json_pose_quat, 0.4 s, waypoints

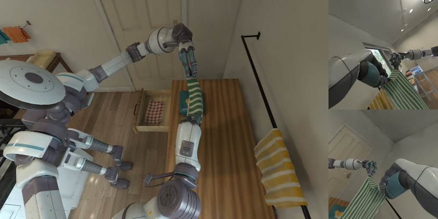R 773 -123 1393, 17 76 -63, 15 61 78, 0, tips 21 51 151, 30 66 153, 6 64 152. L 771 136 1397, 19 -76 -62, -14 60 -79, 0, tips 21 -48 154, 30 -62 155, 6 -61 155. Base. Camera 758 -407 1886, -14 57 -81, 99 8 -12
{"right": {"position": [0.773, -0.123, 1.393], "rotation": [0.044, 0.107, 0.897, 0.427], "gripper": 0.000, "thumb": [0.021, 0.051, 0.151], "index": [0.030, 0.066, 0.153], "middle": [0.006, 0.064, 0.152]}, "left": {"position": [0.771, 0.136, 1.397], "rotation": [0.054, -0.105, 0.893, -0.434], "gripper": 0.000, "thumb": [0.021, -0.048, 0.154], "index": [0.030, -0.062, 0.155], "middle": [0.006, -0.061, 0.155]}, "base": [0.000, 0.000, 0.000]}

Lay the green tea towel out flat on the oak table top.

{"right": {"position": [0.926, -0.124, 1.342], "rotation": [0.080, 0.178, 0.882, 0.430], "thumb": [0.023, 0.062, 0.147], "index": [0.029, 0.058, 0.150], "middle": [0.006, 0.063, 0.151]}, "left": {"position": [0.924, 0.137, 1.348], "rotation": [0.092, -0.174, 0.878, -0.435], "thumb": [0.023, -0.069, 0.147], "index": [0.029, -0.048, 0.149], "middle": [0.007, -0.054, 0.151]}}
